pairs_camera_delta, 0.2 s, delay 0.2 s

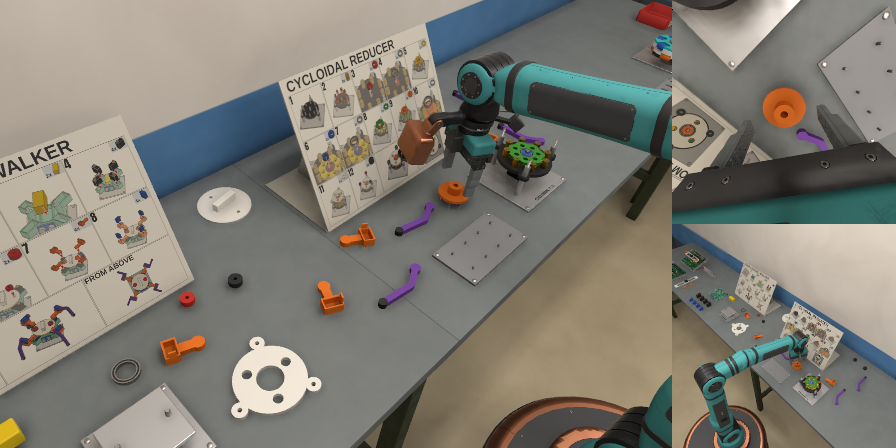R 254 -99 1116, -8 72 69, 31 68 -67, 85. Base. Camera 741, 7 -72 -69

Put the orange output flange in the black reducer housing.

position x=+0 y=+6 z=+5 grip=-43 | base forward=+0 left=+0 turn_left=+0.0
